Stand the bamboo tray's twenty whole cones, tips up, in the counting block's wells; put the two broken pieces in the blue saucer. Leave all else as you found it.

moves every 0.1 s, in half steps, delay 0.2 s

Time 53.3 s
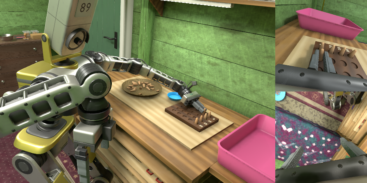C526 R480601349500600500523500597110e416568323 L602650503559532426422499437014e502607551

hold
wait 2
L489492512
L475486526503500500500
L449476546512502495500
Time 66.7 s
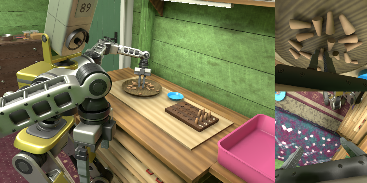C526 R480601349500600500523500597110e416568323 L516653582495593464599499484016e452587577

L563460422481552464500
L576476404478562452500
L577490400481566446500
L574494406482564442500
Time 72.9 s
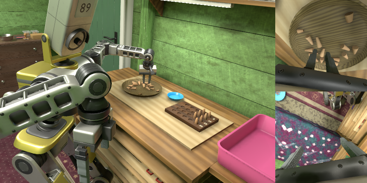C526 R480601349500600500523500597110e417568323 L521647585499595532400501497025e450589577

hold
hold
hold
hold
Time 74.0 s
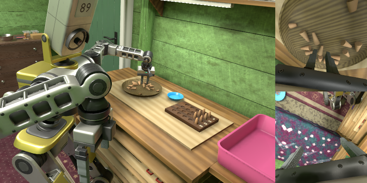C526 R480601349500600500523500597110e417568323 L521649587499595532400500497025e450589577

L498534511
L499528510
L499520507
L500512503
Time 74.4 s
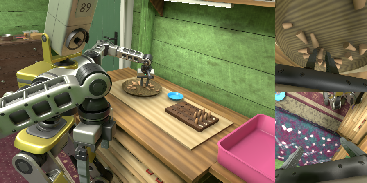C526 R480601349500600500523500597110e417568323 L521655589499595532400500497025e451589577

hold
hold
L500500500500500500485
hold
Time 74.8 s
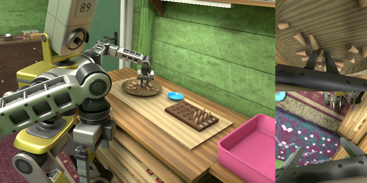C526 R480601349500600500523500597110e417568323 L521657589499595532400500497025e451589577

hold
hold
L500500500500500500496
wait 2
L500482500
L504462495498500499500
L517450472490498494500
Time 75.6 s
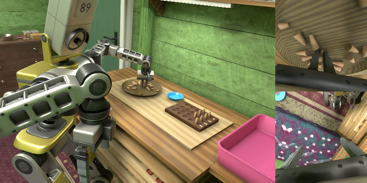C526 R480601349500600500523500597110e417568323 L521655589499595532400500497014e451589577

L532448443479494487500
L551460411468492482500
L565476389457490479500
L570490378449490477500e531508495
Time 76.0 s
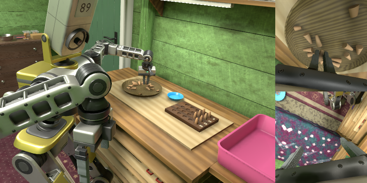C526 R480601349500600500523500597110e417568323 L525646581505597523400506494014e452589577

L570494378444488475500
L570498378440488477500
L570500378439488479500
L570500378438488480500
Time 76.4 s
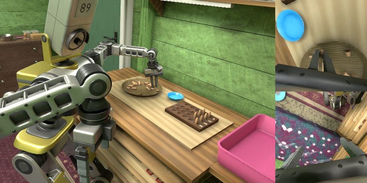C526 R480601349500600500523500597110e417568323 L540644555520597487403518481014e459590576

L570500378436488482500
L568500379437490484500
L566500382440492487500
L562498392445494490500
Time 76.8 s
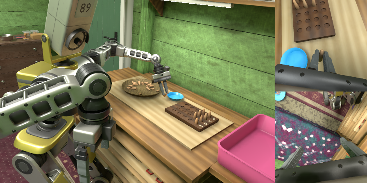C526 R480601349500600500523500597110e417568323 L556643526536575444408516464014e468589575

L559500402453494490500
L556502405454496492500e570510468
L557502404457498492500
L556506408466498494500
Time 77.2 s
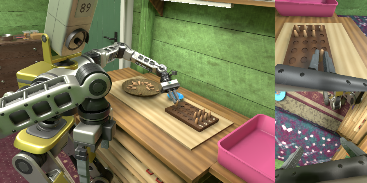C526 R480601349500600500523500597110e417568323 L567643506541551425410508456014e482591569

L547512416473498498500
L533514441483498498500
L519516466
L508512488
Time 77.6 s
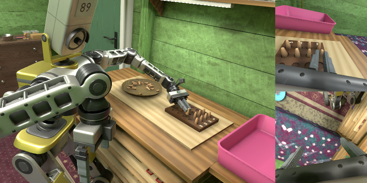C526 R480601349500600500523500597110e417568323 L578644487543530415411500455014e495598560

L501506496
hold
hold
hold
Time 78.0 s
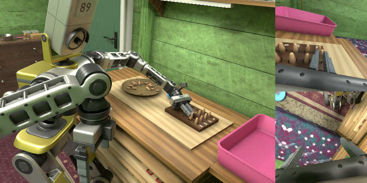C526 R480601349500600500523500597110e417568323 L579646484543529415411500455014e496599559

hold
hold
L500500503
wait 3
L498506499500500500490
L498512499502500501500
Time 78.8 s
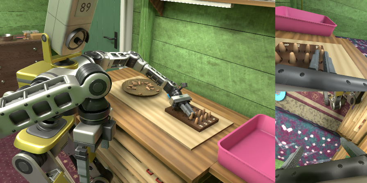C526 R480601349500600500523500597110e417568323 L579646485543529415411500455014e496599559

L500514500
L500514500
L501510498
L501504498500500500512
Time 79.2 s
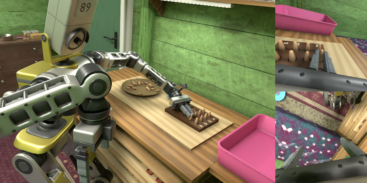C526 R480601349500600500523500597110e417568323 L579648485543530415411500454013e496600558

hold
hold
hold
hold
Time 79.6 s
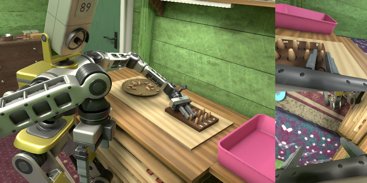C526 R480601349500600500523500597110e417568323 L579649484543530415411500455025e497600558

hold
L491494516
L481486534500500503500
L464478553497494516500
L452476564492486533500
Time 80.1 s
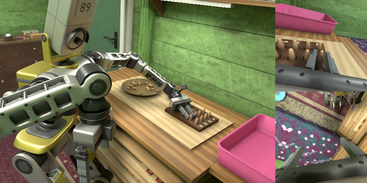C526 R480601349500600500523500597110e417568323 L578648487543530415411499454025e494599560

L446482567489478546500
L447490560488474553500
L454496553487474555500
L458496548488472553500
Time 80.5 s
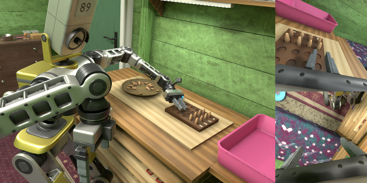C526 R480601349500600500523500597110e417568323 L567644501545538419423470443025e481592569

L461498545488472550500
L462498544486470549500
L462500544486468549500
L462500544489466549500
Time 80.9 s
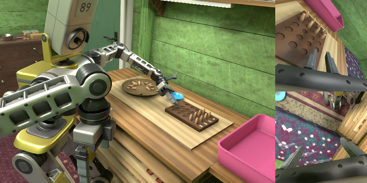C526 R480601349500600500523500597110e417568323 L559643510545547424449444435025e470590574

L462500544488462550500e448500511
L461500545485460551500e448500508
L459500547485456551500e448496508
L458500548484452552500e451492505
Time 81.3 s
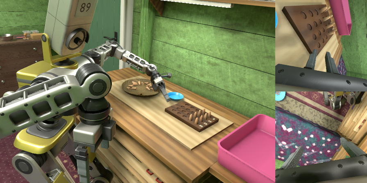C526 R480601349500600500523500597110e417569323 L551643520546557432491427433025e458589576

L457502550482448554500e449486501
L455500551482444554500
L453500554482440554500
L451502556484436552500
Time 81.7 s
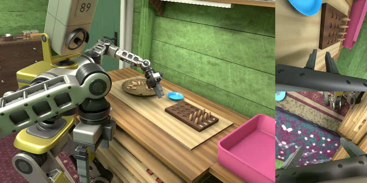C526 R480601349500600500523500597110e417568323 L541643532545568442548427451025e448586577

L451502556484432549500
L450502557484430549500
L449500559483428546500
L449500559484426542500e462460486
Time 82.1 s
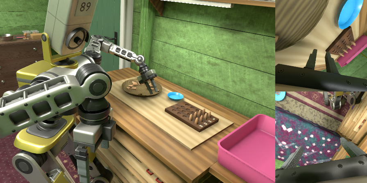C526 R480601349500600500523500597110e417568323 L531644542544577454583445487025e438579576

L447502560486424538500
L446502562485422535500
L443500565485420532500
L441502568487418531500e474450475
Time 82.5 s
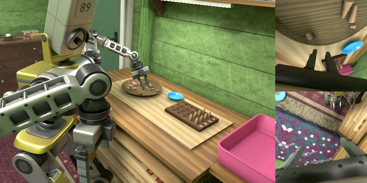C526 R480601349500600500523500597110e417568323 L520644555541586468588473540025e430569572

L437504572488418526500
L436506574490422523500
L446510565494440516500
L461516548495464509500
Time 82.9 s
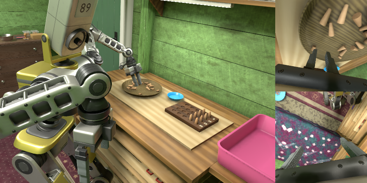C526 R480601349500600500523500597110e417568323 L506644572536592485546496589025e425558567

L480520525497484503500
L496520510
L502514501502500501500
hold
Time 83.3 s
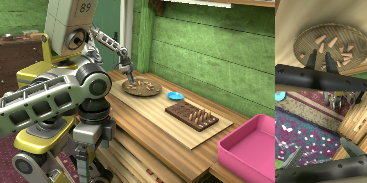C526 R480601349500600500523500597110e417568323 L501648579535593489530500595025e425557566

hold
hold
L507516498500498500500e506512508
L513530498e517516514
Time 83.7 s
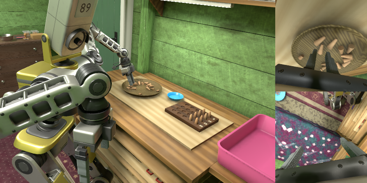C526 R480601349500600500523500597110e417568323 L501649579534593489531500595025e425556566

L513534498
L510528498
L507518498
L504510498
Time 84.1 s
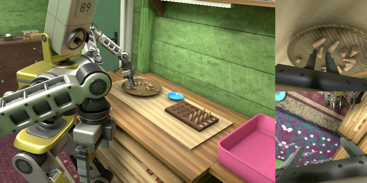C526 R480601349500600500523500597110e417568323 L503655578534593490530500595025e429559569

hold
hold
hold
L500500500500500500487
hold
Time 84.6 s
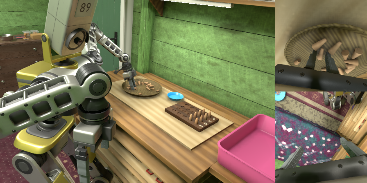C526 R480601349500600500523500597110e417568323 L504656578534593490530500595025e430560569

hold
hold
L500500500500500500496
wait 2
L500484500
L504464498500504500500
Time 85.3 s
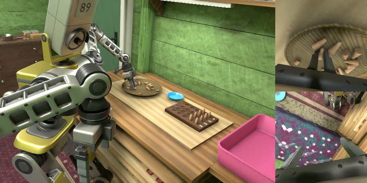C526 R480601349500600500523500597110e417568323 L504656578534593490530500595016e430560569

L522452484502524494500
L540450469505548488500
L562462456509566484500e504540517
L573478450510576479500
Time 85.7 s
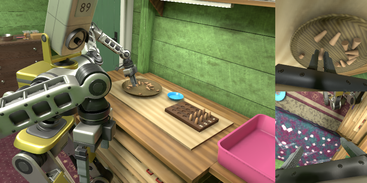C526 R480601349500600500523500597110e417568323 L509646574536592484551495586016e428560569

L576488447512580474500
L572492448512580471500
L569496451513578466500
L568498453515578465500
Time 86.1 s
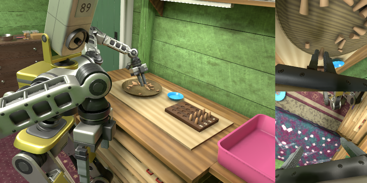C526 R480601349500600500523500597110e417568323 L523644564539587471584478549016e434571574

L564500455516576461500
L564498455516574458500
L561498458517570456500
L559498456518568455500
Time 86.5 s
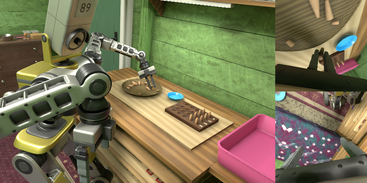C526 R480601349500600500523500597110e417568323 L539643553543579455584448489016e444580577

L558500458517566454500
L555500461515562452500
L554500462516558451500
L554500462516554451500
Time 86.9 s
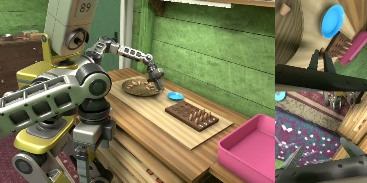C526 R480601349500600500523500597110e417568323 L550643545543571444553430452016e456586577

L551500462515552449500
L550500464515550449500
L553498464516546448500
L551498462515544447500
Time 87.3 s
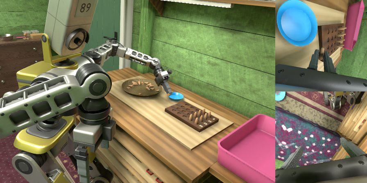C526 R480601349500600500523500597110e417568323 L561643537544561435503426433016e467589575

L551500462515542447500
L554500462515542444500
L558500458516540442500e563516470
L562502456516538439500e570518463
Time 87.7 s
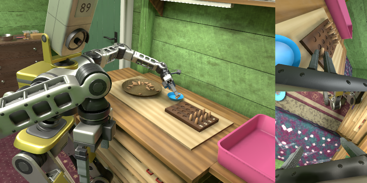C526 R480601349500600500523500597110e417568323 L572643529544551426455442433016e479592570

L568502453517538435500
L570504450517536432500
L567508450514530441500
L559514453511522454500
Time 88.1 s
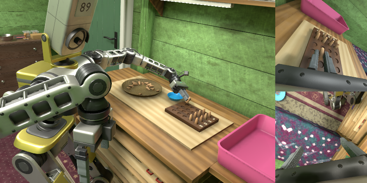C526 R480601349500600500523500597110e417568323 L586643519543539419418479446015e494598560

L540516463505512473500
L522516474
L508510488
hold
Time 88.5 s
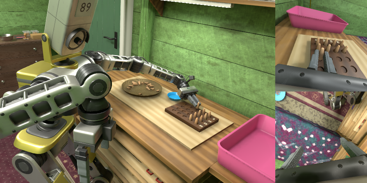C526 R480601349500600500523500597110e417568323 L595647510543533416411501455015e504604549

hold
hold
L502506501502500501490
L502512501503500503500
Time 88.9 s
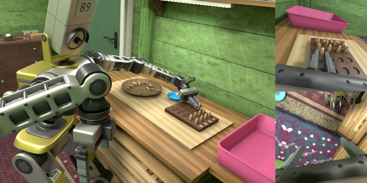C526 R480601349500600500523500597110e417568323 L595647510543534416411501455015e504605549

L500516500
L498514499
L500508500
L500504500500500500510
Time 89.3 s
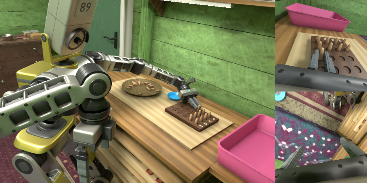C526 R480601349500600500523500597110e417568323 L595650510542535416411500455015e505606548

hold
hold
hold
hold
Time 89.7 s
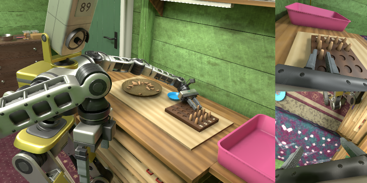C526 R480601349500600500523500597110e417568323 L595650510542535416411500455025e505606548

hold
L491492516
L480484533500498503500
L452472551497492519500
L428470562491484537500
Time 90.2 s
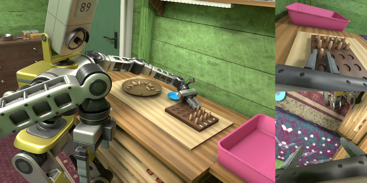C526 R480601349500600500523500597110e417568323 L593649513543536417411499454025e503605551

L412474567487474555500
L411486560486470568500
L416492554485466569500
L421496551486464568500
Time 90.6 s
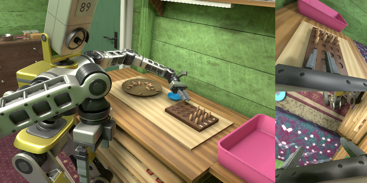C526 R480601349500600500523500597110e417568323 L576644527542545421427465442025e486595567

L425498549487460566500
L428500546487458563500
L429500545489456562500
L431500546489456562500e437490517
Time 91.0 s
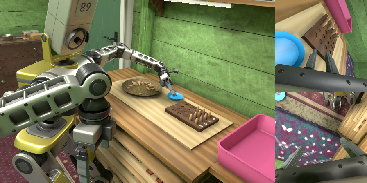C526 R480601349500600500523500597110e417568323 L558643538539559429478431431025e470589574

L428500546489452562500e434490514
L428500546489446562500e434488509
L427500548490442560500e437484506
L425502549490440560500
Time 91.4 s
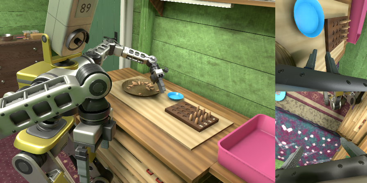C526 R480601349500600500523500597110e417568323 L543643548535570438535429439025e456587577

L423500549491436559500
L421502551493434557500
L420500552492430554500
L420500552494428553500
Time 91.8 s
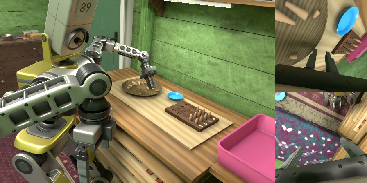C526 R480601349500600500523500597110e417568323 L529644558531580448578448467025e443581577

L416502554495428549500
L412504556497426546500e452452479
L406504562499424541500e453450475
L405506563498426538500e460450473
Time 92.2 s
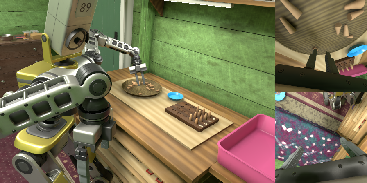C526 R480601349500600500523500597110e417568323 L508644571525589462596483524025e432570573

L417510552499444528500e472462478
L439516537501466517500e481480486
L469520518501486508500
L489520504500496503500
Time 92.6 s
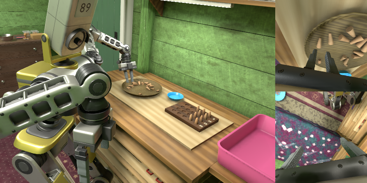C526 R480601349500600500523500597110e417568323 L494646580521593470583499555025e424562568

L500514497
hold
hold
hold
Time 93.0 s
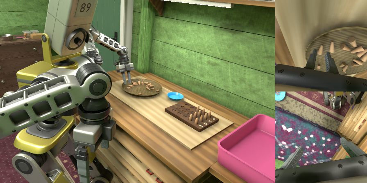C526 R480601349500600500523500597110e417568323 L492649581521593471582500557025e425562569

L504516495
L507530492
L508534491
L508528491
L504520493
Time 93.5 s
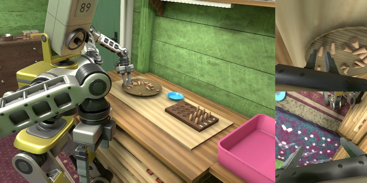C526 R480601349500600500523500597110e417568323 L493654579520593470582500557025e427564570

L503510497
L500504500
hold
hold
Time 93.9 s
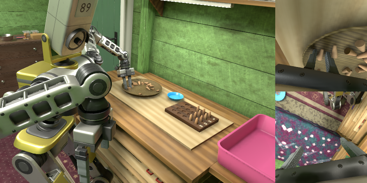C526 R480601349500600500523500597110e417568323 L494656578521593470582500557025e428565571

L500500500500500500486
hold
hold
hold
